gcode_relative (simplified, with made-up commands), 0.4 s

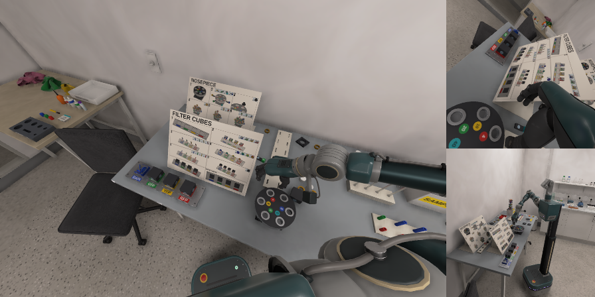R 334 -254 167, 4 -4 -100, 68 73 0, 66, tips 15 6 124, 24 87 125, 6 87 125, -10 40 66, -22 39 59. Base. Head -14 51. Camera 125 -24 681, 61 -15 -78, -24 -97 0

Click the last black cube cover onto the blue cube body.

G91 G1 X-23.9 Y-92.9 Z-7.6 A1.1 B1.4 C-1.5 S65.6
